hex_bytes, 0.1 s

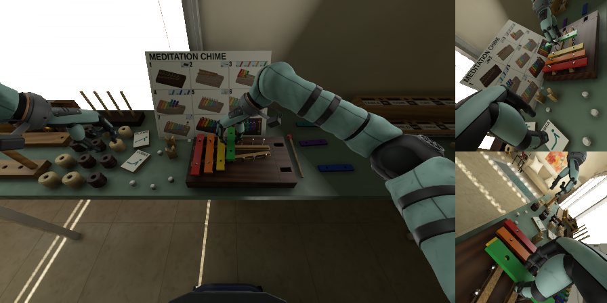R 8 351 338, 0 100 -1, -100 0 0, 19, tips 12 20 105, 18 52 105, 4 52 105. L -300 285 265, 0 100 0, -58 0 -82, 17, tips 12 -19 105, 12 -60 106, 5 -37 62. Base. Head 0 34. Camera 1234, 0 77 64, 100 0 0

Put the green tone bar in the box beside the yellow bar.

8037F680F800800800F1E8008008008008008008008008008047FC7FF800800800CA5800800800800800800800800800800800800800800
